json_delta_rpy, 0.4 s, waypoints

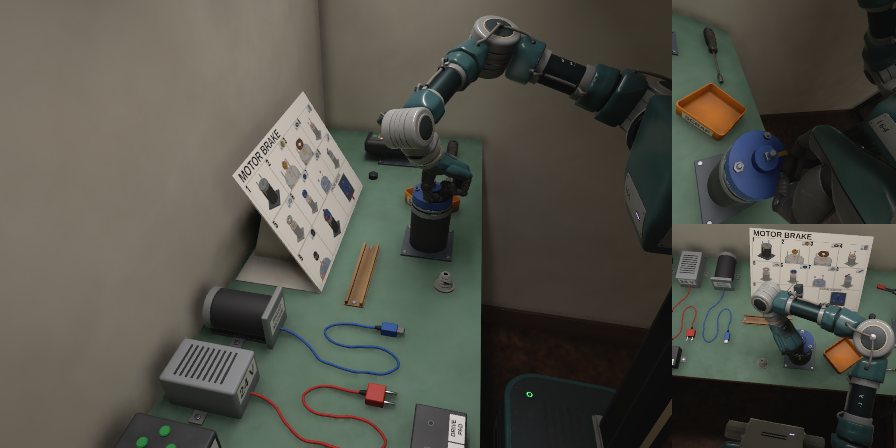R 444 -12 140, 0 -1 -100, -74 -67 0, 0, tips 17 35 106, 19 56 108, 6 43 71, -10 41 63, -22 39 57. Base. Camera 422 813 682, 24 -77 -59, -96 -26 -4

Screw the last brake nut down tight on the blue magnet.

{"arm": {"position": {"x": 1.2, "y": 1.8, "z": -0.4}, "rotation": {"roll": 0.3, "pitch": -0.3, "yaw": -49.2}, "thumb": {"thumb_x": 2.2, "thumb_y": 8.0, "thumb_z": -4.0}, "index": {"index_x": 2.0, "index_y": -8.0, "index_z": -4.0}, "middle": {"middle_x": -0.1, "middle_y": 0.2, "middle_z": -1.2}, "ring": {"ring_x": -1.0, "ring_y": 1.0, "ring_z": -3.0}, "little": {"little_x": 1.0, "little_y": 1.0, "little_z": -1.8}}}
